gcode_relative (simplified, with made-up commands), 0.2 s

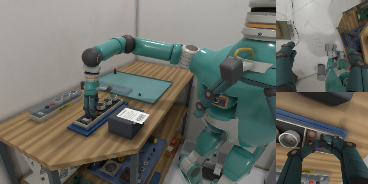R 597 -273 61, 7 1 -100, 63 78 5, 7, tips 0 -13 145, 12 11 145, -12 11 146. L 521 263 288, 0 0 -100, 0 -100 0, 126, tips 0 75 145, 12 -74 147, -12 -74 147. Base. Camera 783 371 462, -49 -76 -42, -85 53 3

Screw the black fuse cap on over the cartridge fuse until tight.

T1 G91 G1 X0.1 Y0.6 Z0.1 A0.0 B-0.3 C-22.9 S0.0
